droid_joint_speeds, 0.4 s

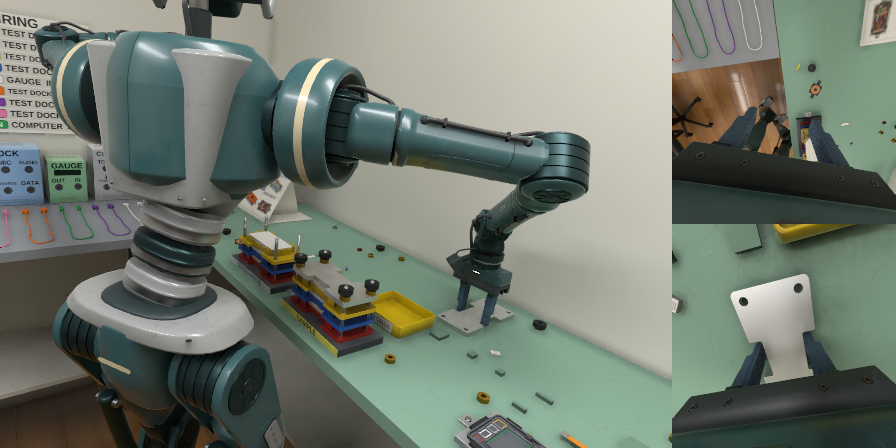R joints 83 75 -115 92 -93 58 -132, 396 -458 834, 1 0 -100, 49 87 1, 52. L joints 123 66 -108 112 106 -97 -96, 400 309 1128, 1 1 -100, 64 -77 0, 72. Torso joints 446. Base. Camera -527 -470 1269, 89 35 -29, 39 -91 11

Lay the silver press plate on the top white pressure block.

[0.05, 0.05, 0.03, 0.07, -0.01, 0.08, 0.02, 0.62, 0.00, 0.01, 0.00, 0.00, 0.00, 0.00, 0.00, 0.34, 0.000, 0.000, 0.000, 0.000]
